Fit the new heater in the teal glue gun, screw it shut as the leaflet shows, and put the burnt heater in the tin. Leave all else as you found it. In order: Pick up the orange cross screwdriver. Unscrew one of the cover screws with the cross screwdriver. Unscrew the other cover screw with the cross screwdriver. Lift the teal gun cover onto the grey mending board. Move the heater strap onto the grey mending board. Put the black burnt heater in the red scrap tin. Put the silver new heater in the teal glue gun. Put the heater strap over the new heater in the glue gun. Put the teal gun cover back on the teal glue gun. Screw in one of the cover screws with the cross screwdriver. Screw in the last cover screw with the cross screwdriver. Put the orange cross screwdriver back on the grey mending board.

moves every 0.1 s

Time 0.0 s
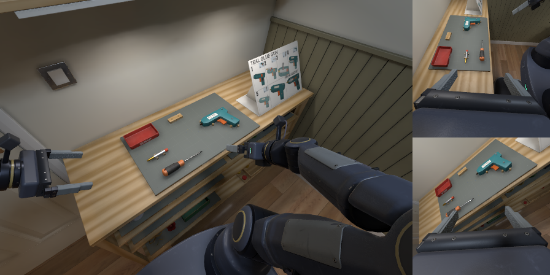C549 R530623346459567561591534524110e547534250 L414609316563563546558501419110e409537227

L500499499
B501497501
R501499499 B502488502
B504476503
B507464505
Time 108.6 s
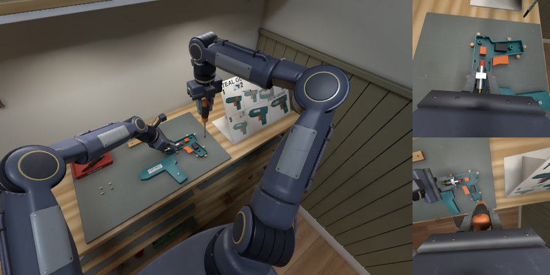C550 R497611379500600500588500547033e559555330 L462661378548582532556500417023e412577293

hold
hold
hold
L500495498
L500487498
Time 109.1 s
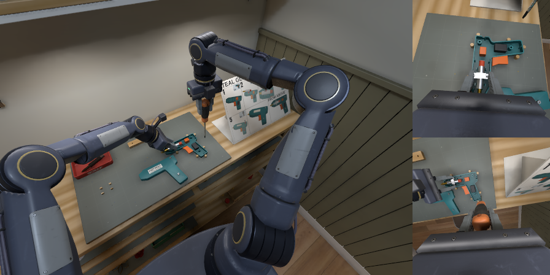C550 R497611379500600500588500547033e559555330 L462660378548582532556500417032e412576293

L495482491500500500532
L487481478
L479488464501500499500
L475498456501501498500
L473505453501501498500
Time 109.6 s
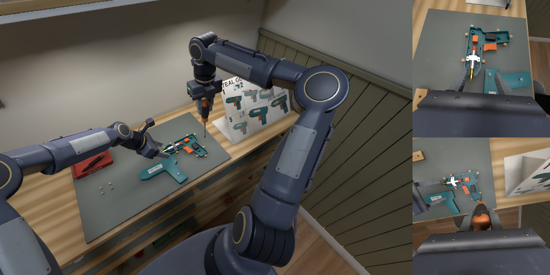C550 R497611379500600500588500547033e559555330 L453655363549581533555500417064e404567282

L473507453e467493467
L478506460500500499500
L484504472500500499500
L491502484
hold
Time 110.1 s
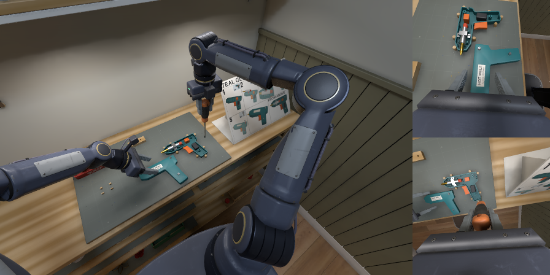C550 R498611379500600500588500547033e559555330 L444658348550580533556500417064e393564269

hold
hold
hold
L503504500
L506510502
L509514505
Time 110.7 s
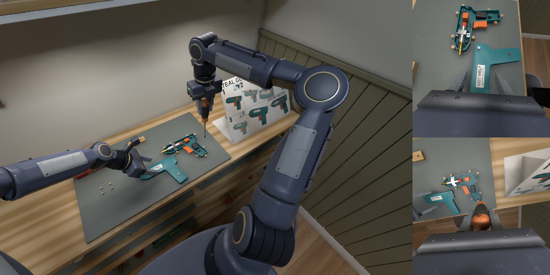C550 R497611379500600500588500547033e559555330 L445660349550580533555500417064e393565271

L509514505
L508512504
L506509503
L504505501
L501501500
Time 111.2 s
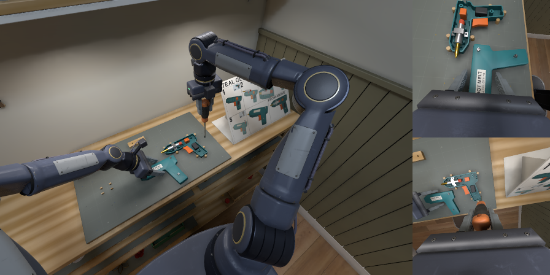C550 R498611379500600500588500547033e559555330 L449666351550580533555500417064e394569276

hold
L500499499500500500460
L500499499500500500460
L500499499501500500460
hold
L500500499500500500460
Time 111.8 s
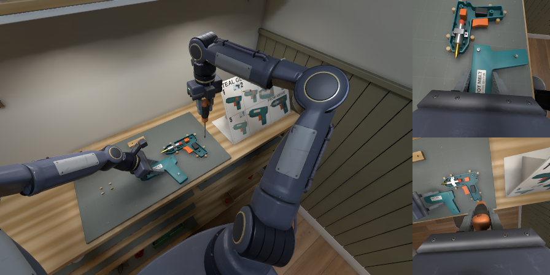C550 R498611379500600500588500547033e559555330 L449666351550580534555500417049e394569276

L500500499500500500490
L500498499500500500490
L500492499500500500490
L501483501
L506475508
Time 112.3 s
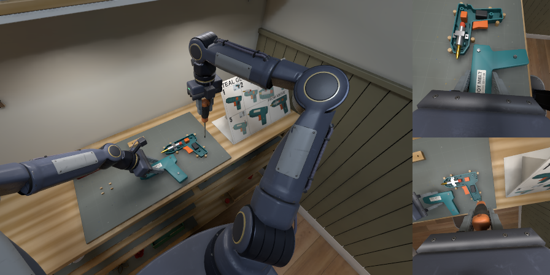C550 R498611379500600500588500547033e559555330 L449662351550580533556500417049e395567275

L512471517
L520481530
L526493540e522514529
L530500545
L528500544
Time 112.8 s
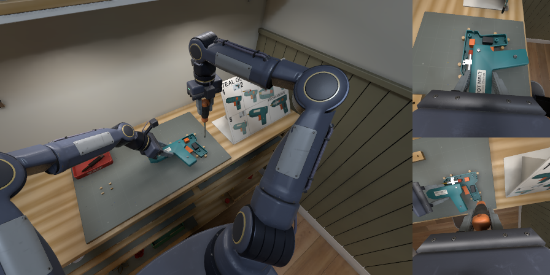C550 R497611379500600500588500547033e559555330 L460655368550580533555500417049e406569285

L525500538
L520502531
L514505521
L508507512
L503505505
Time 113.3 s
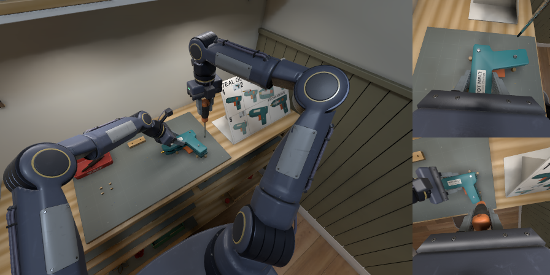C550 R497611379500600500588500547033e558555330 L469657383550580533555500417049e417578296

hold
hold
hold
L499500498
L499502499
L500503499
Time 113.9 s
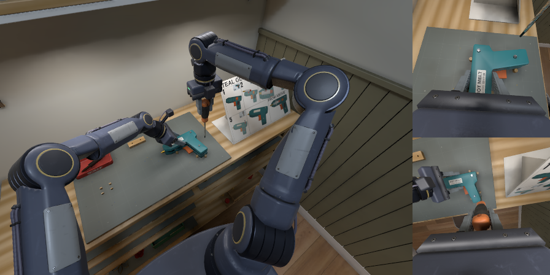C550 R497611379500600500588500547033e558555330 L470659384550580533555500417049e417579296

L500503499
L500503498
L499504498
L499504498
L500504499
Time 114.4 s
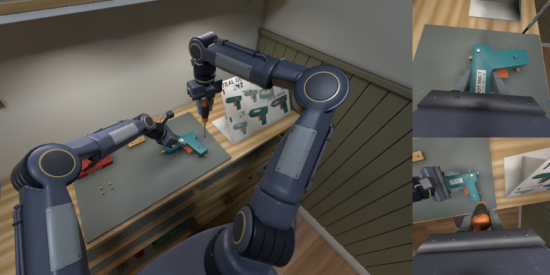C550 R497611379500600500588500547033e558555330 L469661384550580533555500417049e417580297

L500502499
hold
hold
L500500499500500500513
hold
hold
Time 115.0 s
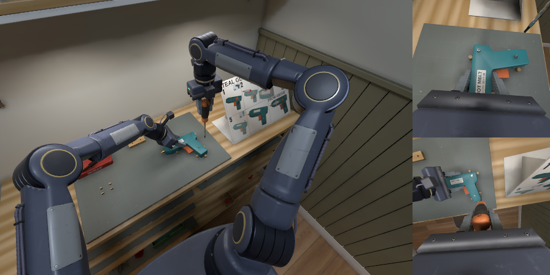C550 R497611379500600500588500547033e558555330 L470662384550580533555500417050e417581297

hold
hold
hold
R497500496 L498494497
R493502493500502500500 L495488496
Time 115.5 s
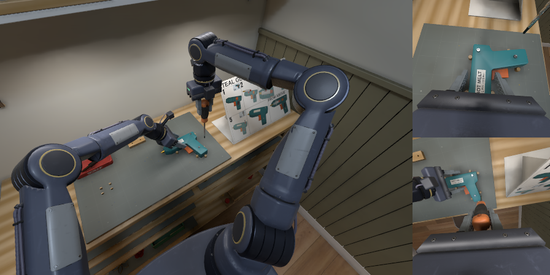C550 R497611379500600500588500547033e558555330 L469661383550580533555500417062e417580297

R488506489500504500500 L488480489
R484510485500505500500 L480474480
R485513485500504500500 L472471471
R492512491501504500500 L470475466
R498509497500503500500 L473481468e474481471
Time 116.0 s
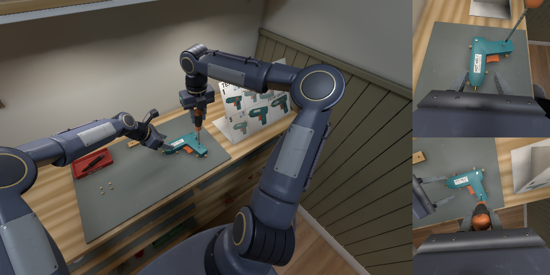C550 R491617374500600500592500540033e557555331 L457649371550580534556500417062e408568285

R500504499 L481488476e481489479
L488493486
R500499499 L495496493
hold
hold
hold
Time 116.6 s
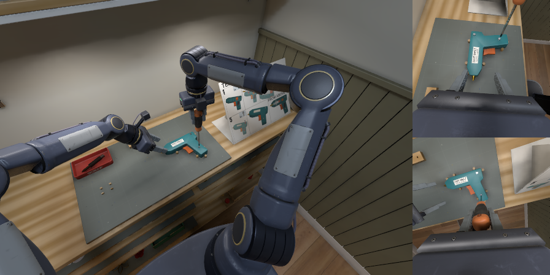C550 R491618374500600499592500540033e557555331 L453646366550580533555500417062e403564279

R499502498
R499504498
R499505498
R500504499
R500504499
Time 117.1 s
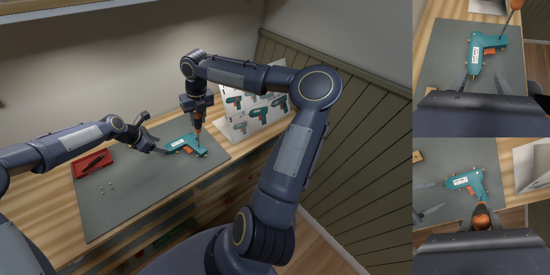C550 R491621374500600500592500540033e557556331 L453646366550580533555500417062e403564279

R500503498501505500500
R500502498500525500500e498499499
R500501499500547500500
R500501499499560500500
R500501499500562500500
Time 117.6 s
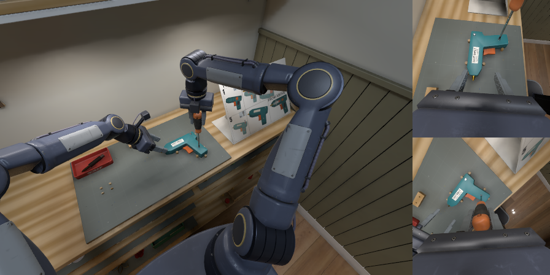C550 R491621374500600500597500474033e555553329 L453646366550580533555500417062e403564279

R500501498500562500500e493492494
R500501498500563500500
R500501499500563500500
R500501499500562500500
R500501499500563500500
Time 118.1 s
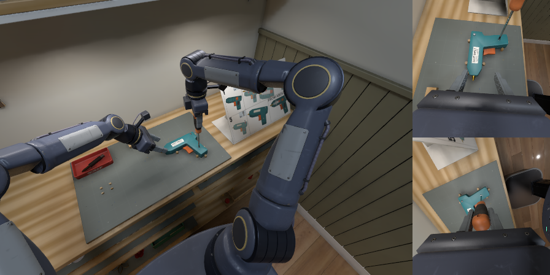C550 R491621374500600500519500402033e551548325 L453646366550580533555500417062e403564279

R500501499500563500500
R500501499500563500500e494496497
R500501499500563500500
R501501499500561500500
R501501498500563500500
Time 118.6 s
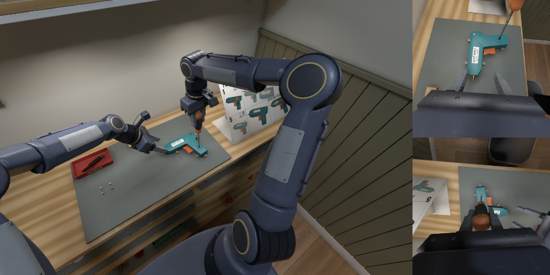C550 R491621374500600500420500440033e548545322 L453646366550580533555500417062e403564279

R500501498500563500500
R500501498500562500500
R500501498499561500500
R500501498499562500500e495498499
R500501498499563500500
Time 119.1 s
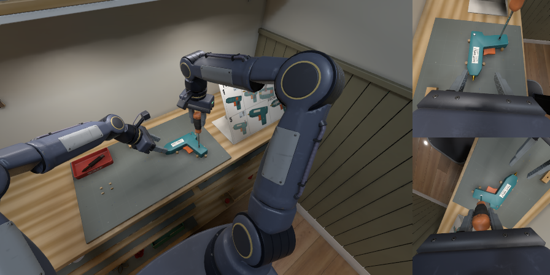C550 R491621374500600500412500547033e544543319 L453646366550580533555500417062e403564279

R500501498499562500500
R500501498500561500500
R500501498500558500500
R500498498500535500500
R500496498499506500500
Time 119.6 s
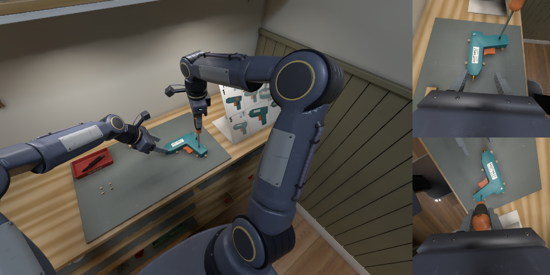C550 R491621374500600501477500597033e541541317 L453646366550580533555500417062e403564279

R500496499499474500500
R500497499500451500500
R500499499500441500500e507505506
R501499499500440500500
R501499499500440500500
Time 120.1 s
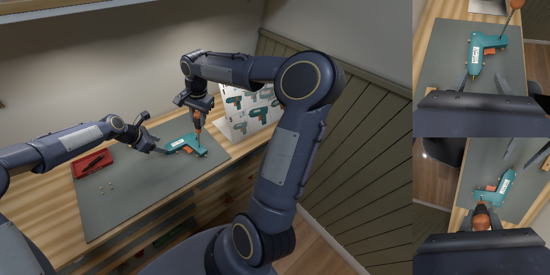C550 R491620374500600500410500543033e544542319 L453646366550580533555500417062e403564279

R500499499500439500500
R499499499500438500500
R499499499500440500500e507507508
R500499499500439500500
R501499499500438500500
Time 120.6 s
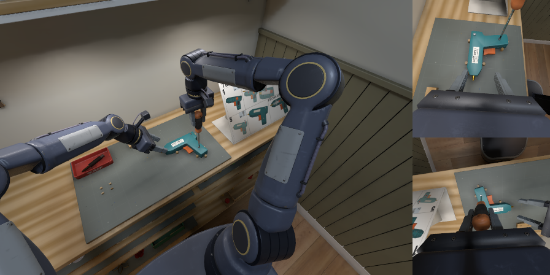C550 R491620374500600499422500438033e547545322 L453646366550580533555500417062e403564279

R500499499501438500500
R499499498501439500500
R499499498500439500500
R500499499500440500500e507509510
R500499499500439500500
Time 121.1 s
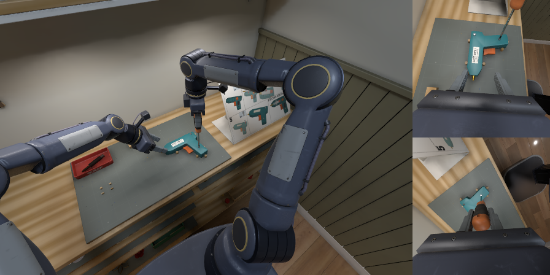C550 R491620374500600500520500402033e551548324 L453646366550580533555500417062e403564279

R500499499500439500500
R500499498501438500500
R500499499501439500500
R500499498500438500500e507511510
R500499499500439500500
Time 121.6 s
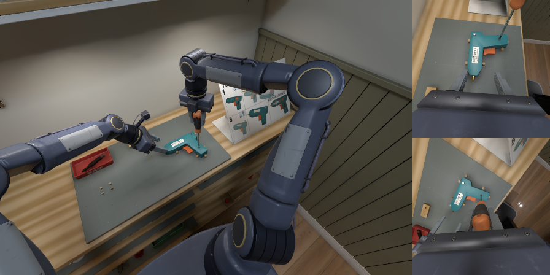C550 R491620374500600500597500474033e554552328 L453646366550580533555500417062e403564279

R500499499500440500500
R499500498500443500500
R500502498500463500500
R500504498500490500500e503506505
R500503499500522500500e499500501
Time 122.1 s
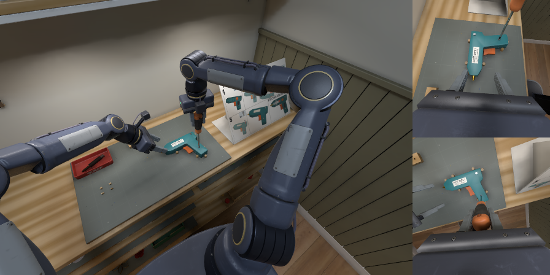C550 R491621374500600500594500535033e557556331 L453646366550580533555500417062e403564279

R500501499500548500500
R500501499500561500500 L500500499
R500501499500561500500
R500501499500562500500
R500501499500563500500e493494495
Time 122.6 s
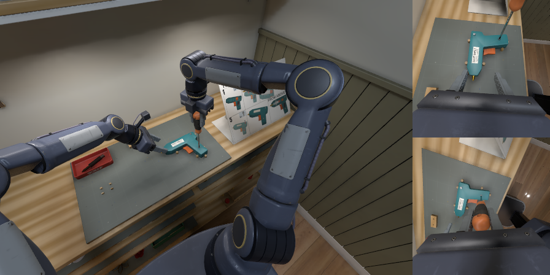C550 R491621374500600500576500435033e553551328 L453646366550580533555500417062e403564279

R500501499500563500500
R500501499500564500500
R500501499500564500500
R500501499500564500500
R500501499500563500500
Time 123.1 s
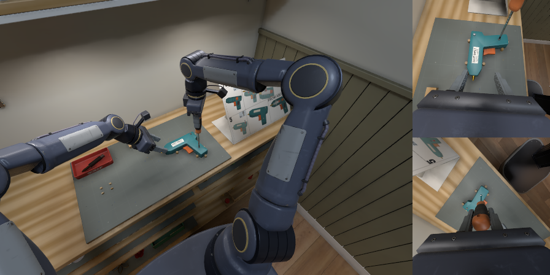C550 R491621374500600500473500404033e549547324 L453646366550580533555500417062e403564279

R501501498500563500500
R501501498500562500500e495497497
R501501498500563500500
R501501499499563500500
R500501499499562500500
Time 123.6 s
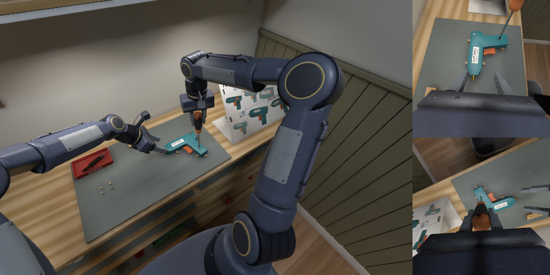C550 R491621374500600500402500481033e546544321 L453646366550580533555500417062e403564279

R500501498499563500500
R500501498500563500500
R500501498500563500500
R500501498499563500500
R500501498499564500500e495498499
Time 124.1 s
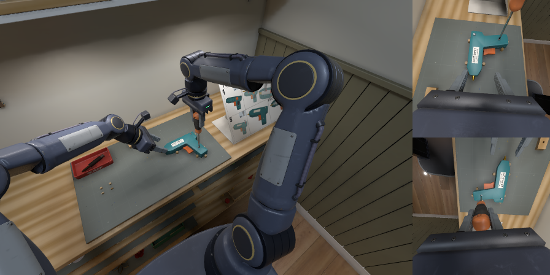C550 R491621374500600500440500580033e542542318 L453646366550580533555500417062e403564279

R500501498500558500500
R500501498500538500500
hold
R500501498499503500500
hold
